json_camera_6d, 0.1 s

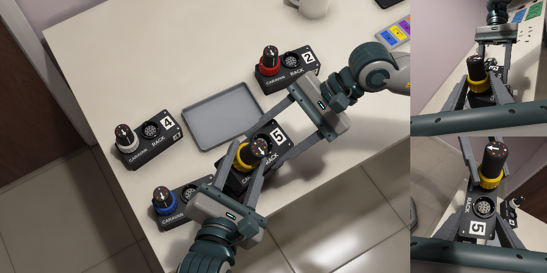R 118 21 993, -68 56 47, -61 -79 5, 70. L 77 36 913, 31 -69 65, 85 51 14, 49. Camera 1095, -6 -42 -91
{"right": {"position": [0.118, 0.021, 0.993], "rotation": [-0.400, 0.254, -0.880, -0.611, -0.790, 0.050], "gripper": 0.070}, "left": {"position": [0.077, 0.036, 0.913], "rotation": [0.429, -0.514, -0.743, 0.849, 0.509, 0.139], "gripper": 0.049}}

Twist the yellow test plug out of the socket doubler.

{"right": {"position": [0.125, 0.032, 0.991], "rotation": [-0.472, 0.125, -0.873, -0.477, -0.869, 0.133], "gripper": 0.060}, "left": {"position": [0.077, 0.035, 0.912], "rotation": [0.386, -0.531, -0.754, 0.911, 0.347, 0.223], "gripper": 0.039}}
